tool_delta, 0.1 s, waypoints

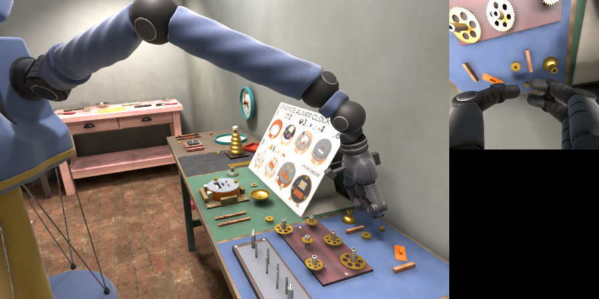R 356 409 662, 29 96 1, -2 0 100, 12, tips 0 -18 158, 15 17 160, -15 16 160. Base. Camera 1281, -2 32 95, 100 6 0

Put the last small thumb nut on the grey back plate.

R462508553500494499501t500500501i500500500m500500500 B500500500
